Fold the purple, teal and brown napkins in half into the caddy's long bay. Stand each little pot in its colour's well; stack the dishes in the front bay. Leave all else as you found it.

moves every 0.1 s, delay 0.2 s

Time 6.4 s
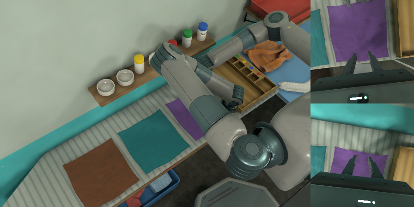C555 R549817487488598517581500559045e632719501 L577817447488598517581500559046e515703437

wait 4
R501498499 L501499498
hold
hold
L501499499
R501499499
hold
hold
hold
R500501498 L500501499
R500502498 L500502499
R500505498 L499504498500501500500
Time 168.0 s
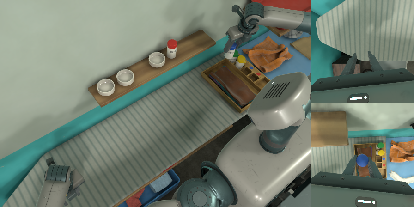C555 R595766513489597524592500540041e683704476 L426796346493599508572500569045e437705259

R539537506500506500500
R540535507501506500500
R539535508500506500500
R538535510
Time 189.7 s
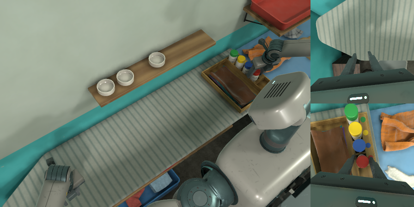C555 R636815516493597525596500528057e703709459 L426796346493599508572500569045e437704259

R502493498
R503486498
R503481497
R502473496
R501468496
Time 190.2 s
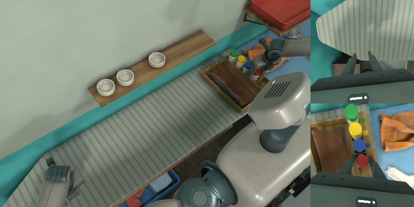C555 R636814516493597525596500528057e704708458 L426796346493599508572500569045e437704259

R499463496500499500500
R495462496500499500505
R487461494500498500500
R476463491499497500500
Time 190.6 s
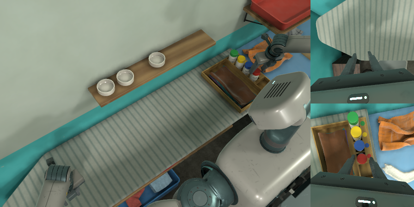C555 R637804515493597525596500528057e707705455 L426796346493599508572500569045e437704259

R464465488499496500503
R454467486499495499506
R447469484498494499500
R444470483498493499500
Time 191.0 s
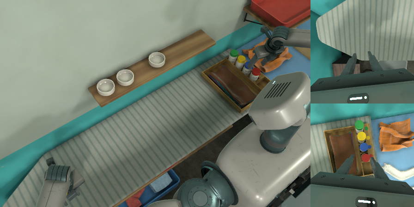C555 R630792513492597524595500530065e707704456 L426796346493599508572500569045e437704260

R445470483498493500500
R447470482499494500504
R450470482499495500500e465502529
R451469481499495500500
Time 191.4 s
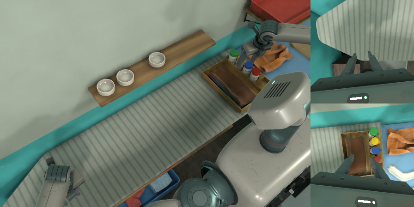C555 R613783508491597522593500537068e698707464 L425796346493599508572500569045e437704260

R453469481499495499500
R454469480499496499500
R454469479499496499500
R454469479499496500504
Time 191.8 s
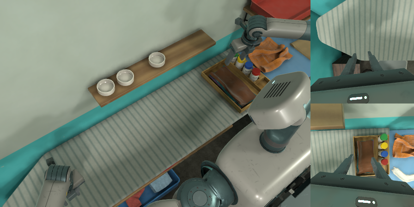C555 R597773503490597520591500542072e687708473 L425796346493599508572500569045e437704259

R454470479499496500500
R454471479499496500500
R454472479499496500500
R454473479499496500500e447489519 Le498500502
